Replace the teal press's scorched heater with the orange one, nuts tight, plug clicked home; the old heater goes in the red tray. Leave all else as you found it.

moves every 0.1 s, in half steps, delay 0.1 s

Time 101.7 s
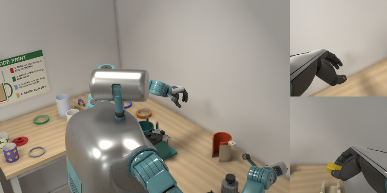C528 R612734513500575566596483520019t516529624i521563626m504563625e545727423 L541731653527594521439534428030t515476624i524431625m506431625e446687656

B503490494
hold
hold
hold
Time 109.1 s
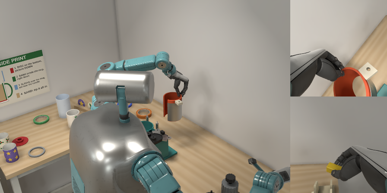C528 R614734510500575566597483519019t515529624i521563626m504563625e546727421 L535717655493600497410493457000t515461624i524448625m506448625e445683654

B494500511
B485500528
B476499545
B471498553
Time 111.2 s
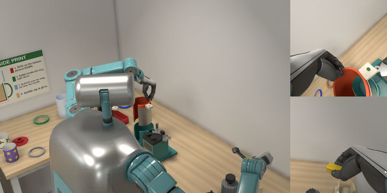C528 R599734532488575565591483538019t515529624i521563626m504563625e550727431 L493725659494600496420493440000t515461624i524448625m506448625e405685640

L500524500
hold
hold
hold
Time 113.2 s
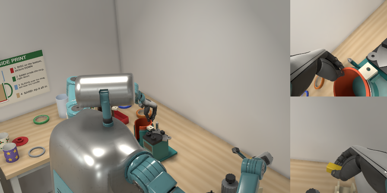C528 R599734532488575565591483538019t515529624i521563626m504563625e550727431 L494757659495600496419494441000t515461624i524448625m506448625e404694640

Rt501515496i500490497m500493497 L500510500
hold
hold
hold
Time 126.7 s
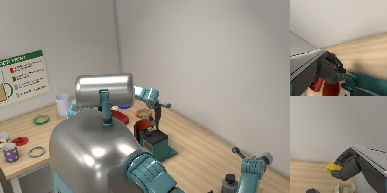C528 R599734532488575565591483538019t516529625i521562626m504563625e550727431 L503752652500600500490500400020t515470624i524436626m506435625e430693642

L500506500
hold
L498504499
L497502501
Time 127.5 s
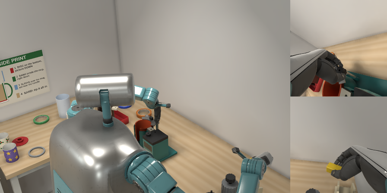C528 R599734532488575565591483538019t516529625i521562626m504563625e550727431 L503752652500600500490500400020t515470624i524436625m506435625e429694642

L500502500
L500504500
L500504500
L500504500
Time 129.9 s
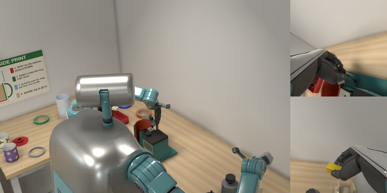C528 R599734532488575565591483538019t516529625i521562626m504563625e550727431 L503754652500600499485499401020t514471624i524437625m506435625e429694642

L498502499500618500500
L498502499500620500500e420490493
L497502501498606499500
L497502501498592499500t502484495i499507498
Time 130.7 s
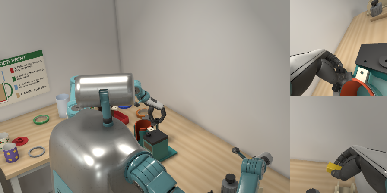C528 R599734532488575565591483538019t516529625i521562626m504563625e550727431 L503754652499600500400499498020t515470624i524436625m506435625e409694641

L501502503499592502500e550534505
L499502502499606502500
L499502502498618499500
L502502501498624499500t500486496
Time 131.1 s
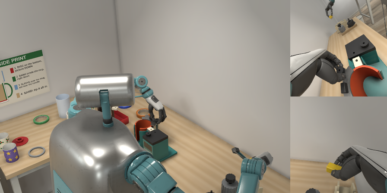C528 R599734532488575565591483538019t516529625i521562626m504563625e550727431 L503754652499600501422499563020t516470624i524436625m506436625e419699642

L500502500497594501500t500493498i499504499m500503499
L501500498499548502500t499500500i499500500m500499500
Lt500501500i500499500
Lt500501500i500498500m500498500
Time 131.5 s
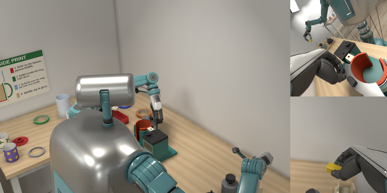C528 R599734532488575565591483538019t516529625i521562626m504563625e550727431 L503754652500600500465500594022t516472625i523435625m506435625e438701641

Lt500501500i500498500m500498500
Lt500502500i500497500m500496500
Lt499503500i500497500
L500500500
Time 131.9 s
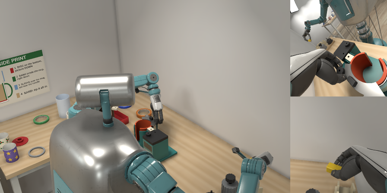C528 R599734532488575565591483538019t516529625i521562626m504563625e550727431 L503754652500600500465500594027t516474625i524432625m506431626e438701641

hold
Li500499500
hold
L502498501
L502498501500468500500
L502498501502420501500
L497500501500390500500m501500500e381490511
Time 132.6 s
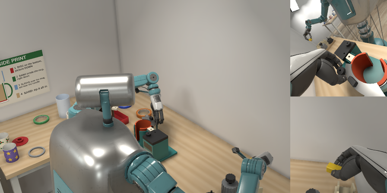C528 R599734532488575565591483538019t516529625i521562626m504563625e550727431 L503754652499600501458499591031t515476625i524430625m506430626e436701641

L497498501501386498500
Rt501516495i499490496m501494498 L498498499499392497500
L501498498500404496500
L501500498500412496500
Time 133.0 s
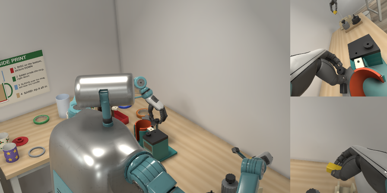C528 R599734532488575565591483538019t516529625i521562625m504563625e550727431 L503754653498600501407498536031t515476625i524430625m507430626e415699642

L501500498501416498500
L501500498500418500500
L500500500500416500500
L499500502501410498500
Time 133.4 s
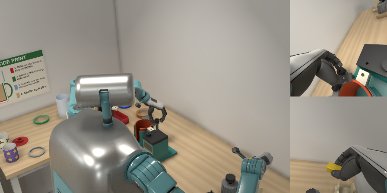C528 R599734532488575565591483538019t516529624i521562625m504563626e550727431 L503754652499600501405499469031t515476625i524430625m507430626e409697641

L501500503501400498500
L502498501501390498500
L502498501501382498500e587506506
L502500501501388498500t500496500i500503500m500504500
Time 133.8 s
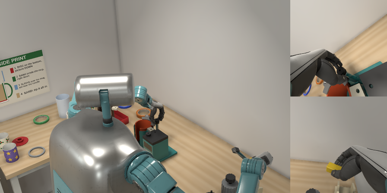C528 R599734532488575565591483538019t516529624i521562625m504563626e550727431 L503753652499600500441500419031t515476625i524430625m507430626e416699642

L501498503502430501500t500494500i500505500m500506500
L500500500501472503500i500505500m500506500
Lt500499500i500505500m500506500
L497500501500510500500i500505500m500500499
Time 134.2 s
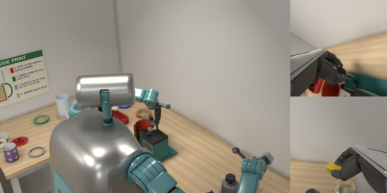C528 R599734532488575565591483538019t516529624i521562625m504563626e550727431 L503753652500600501490501401024t515473625i524435625m507434626e429700642

L500502500500554500500t500497499i500501500m499502499
L498502499499598502500t500490498i500502499m499505498
L498500499497618501500t500485496i499505498m499508497e405482498
L498500499497620501500t500482495i499507498m500509497
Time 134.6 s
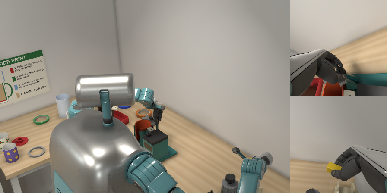C528 R599734532487575565591483538019t516529624i521562625m504563626e550727431 L503753652499600501456500410022t516473625i524436626m506436626e420699642

L497500501498608499500t499484495
L499500502498594499500i499508498e469490495
L499500502501588498500
L501500503501586498500
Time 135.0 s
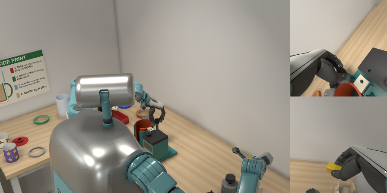C528 R599734532488575565591483538019t516529624i521562625m504563626e550727431 L503753652499600500406499466020t517471624i524437625m506435626e409697641

L500500504498584499500
L500498504497586501500
L501500503500600500500e566532505
L501500503500614500500
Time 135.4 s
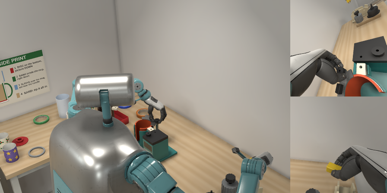C528 R599734532488575565591483538019t516529624i521562625m504563626e550727431 L503753652499600501403499526020t517471624i524437626m506436626e413698642

L501500503498622499500
L501500503497616501500t498488497i499506498m500507498
L502498501497576501500t499496499i499502499m500502499
L502498501500532500500t500501500i500499500m500499500
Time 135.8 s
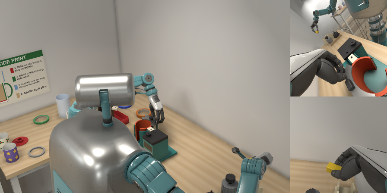C528 R599734532488575565591483538019t516529624i521562625m504563626e550727431 L503754652500600501453499588020t517471624i525437626m507436626e434703641

Lt500501500i500499500
L502500501500492500500t499502500i500499500m500498500
L502500501500450500500t499502500i500498500m500498500e445496511
L500500500502406501500t499504500i500494500m500496500
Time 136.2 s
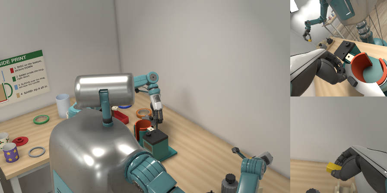C528 R599734532488575565591483538019t516529624i521562625m504563626e550727431 L503753652500600501463499593024t518473625i525435626m507434626e438703640

L496500498500384500500t498504500i500495500
L498500499499384497500t498501500i499498500
L501498498499394497500e417480496
L501498498499406497500
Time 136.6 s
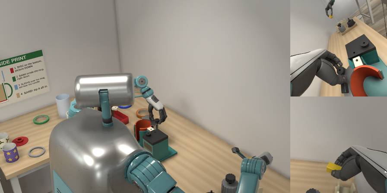C528 R599734532488575565591483538019t516529624i521562625m504563626e550727431 L503754653498600501411498545032t516477625i524429626m507430626e417701642

L501498498499412497500
L500500500501414498500m500500499
L500502500500414500500
L502500501501410498500
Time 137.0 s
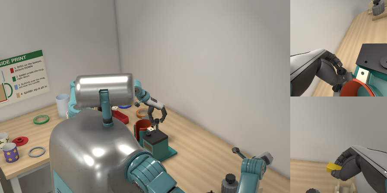C528 R599734532488575565591483538019t516529624i521562625m504563626e550727431 L503753652499600501402499482031t515476625i524430626m507430626e408698641

L502500501501400498500
L502498501501392498500
L502498501501384498500
L501500503503380499500t500498500i500503500m500501500
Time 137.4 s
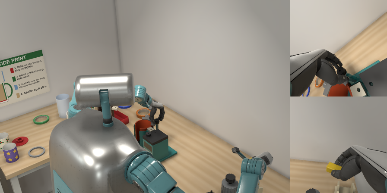C528 R599734532488575565591483538019t516529624i521562625m504563626e550727431 L503753652500600500444500417031t515476625i524430626m507430625e419701642

L499500502502414501500t500494500i500506500m500505500e575510498
Ri500491498 Li500506500
L498500499499492502500t500498500i500507500m500505500
L499500502500502500500t500501499i500502499m500505500
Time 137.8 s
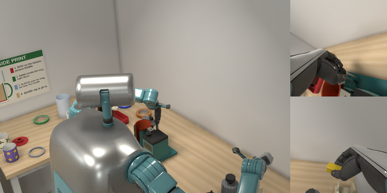C528 R599734532488575565591483538019t516529624i521563625m504563626e550727431 L503753652500600501489501401024t515473625i524435626m507434625e428702642

L500502500500538500500t500494498i500503498m500502499
L500502500499586502500t500487497i499505498m500503498
L498500499499616502500t501481495i499508498m499505497e409480499
L497500501500622500500
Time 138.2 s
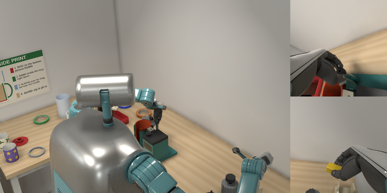C528 R599734532487575565591483538019t516529624i521563626m504563626e550727431 L503754652499600500462500407022t516472624i524437625m507435625e421702642

L499500502498610499500t500484496
L499498502498598499500m500506498
L498498504498590499500e486490498
L500500504499586497500
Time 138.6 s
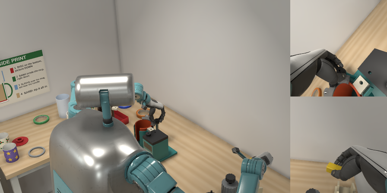C528 R599734532488575565591483538019t516529624i521563626m504563626e550727431 L503754652498600500408499462020t516471624i524437625m506435625e409699641

L501498503499586497500
L503498503500588500500
L503498503500600500500e561526505
L503500503500612500500
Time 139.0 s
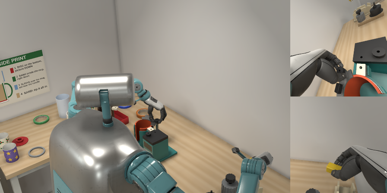C528 R599734532488575565591483538019t516529624i521563626m504563626e550727431 L503754652499600501402499522020t517470624i525437625m506435625e412699642

L503500503498620499500t498485495
L504498502497620501500
L504498500498586499500
L504498500498540499500
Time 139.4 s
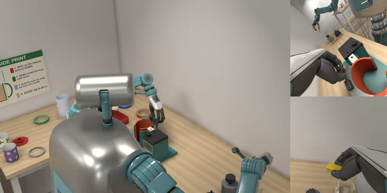C528 R599734532488575565591483538019t516529624i521563626m504563626e550727431 L503754653499600501450499586020t517470624i525436626m506435625e433704641

L503498499
Lt497486496
hold
Lt498491498i499505499m500504499
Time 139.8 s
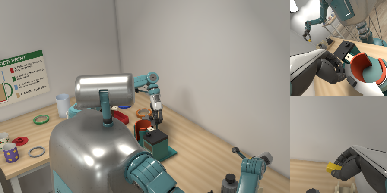C528 R599734532488575565591483538019t516529624i521563626m504563626e550727431 L503754653500600500465500594020t517470624i525437626m506435625e439704640

L504498500500498500500t500498500i500501500m500501500
L504498500500480500500t501500500i500499500m500499500
L504500500502434501500t500501500i500498500m500498500
L502500501503396499500t500501500i500498500m500498500
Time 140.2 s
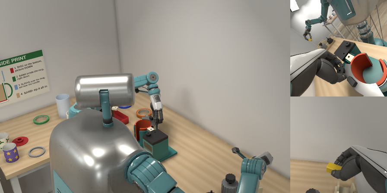C528 R599734532488575565591483538019t516529624i521563626m504563626e550727431 L503753653499600501461499592023t517472625i525436626m506434625e437704640

L498500499501384498500t500502500i500498500m500497500e378486505
L499498497499386497500t500503499i500497499
L501498498499398497500
L501500498500408496500i499497500
